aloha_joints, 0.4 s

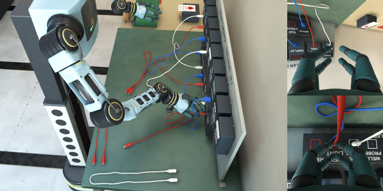R joints 34 29 -77 82 -25 -50 4, 573 -121 96, 87 2 -50, -2 100 0, 2, tips 19 -9 130, 19 9 130, -19 6 131, -19 -6 131. L joints 7 99 -76 136 -45 -71 46, 351 422 229, 87 31 -37, -34 94 0, 18, tips 18 18 131, 19 -17 131, -19 -17 131, -19 17 131. Torso joints 901. Base. Camera 385 -908 1112, -5 64 -76, 100 8 0
[0.124, 1.730, -1.325, 2.368, -0.783, -1.238, 0.802, 0.16, 0.018, 0.018, 0.131, 0.019, -0.017, 0.131, -0.019, -0.017, 0.131, -0.019, 0.017, 0.131, 0.599, 0.507, -1.348, 1.433, -0.433, -0.874, 0.064, 0.02, 0.019, -0.009, 0.130, 0.019, 0.009, 0.130, -0.019, 0.006, 0.131, -0.019, -0.006, 0.131, 0.901, 0.000, 0.000, 0.000]

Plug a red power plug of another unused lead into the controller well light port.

[0.125, 1.731, -1.325, 2.369, -0.783, -1.238, 0.802, 0.17, 0.018, 0.018, 0.131, 0.019, -0.018, 0.131, -0.019, -0.017, 0.132, -0.019, 0.017, 0.131, 0.576, 0.525, -1.346, 1.470, -0.471, -0.896, 0.082, 0.00, 0.018, -0.006, 0.130, 0.019, 0.002, 0.128, -0.019, -0.001, 0.128, -0.019, 0.001, 0.128, 0.901, 0.000, 0.000, 0.001]
